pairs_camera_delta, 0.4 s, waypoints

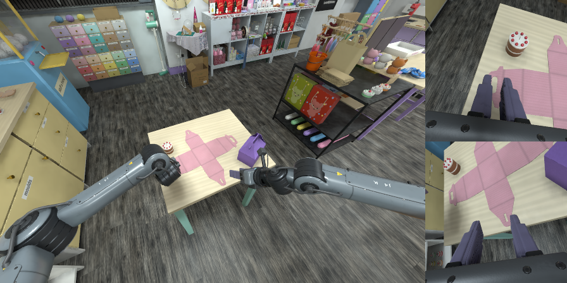R 105 132 647, -50 7 86, 86 -5 50, 44. L -226 104 710, -36 -1 93, 86 -40 32, 17. Base. Camera 742, 0 -64 -77

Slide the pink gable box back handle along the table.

R: position x=+0 y=+43 z=+51 | L: position x=-4 y=+42 z=+58 rotation rx=+0.0 ry=+0.1 rz=+0.0 | base forward=+0 left=+0 turn_left=+0.0
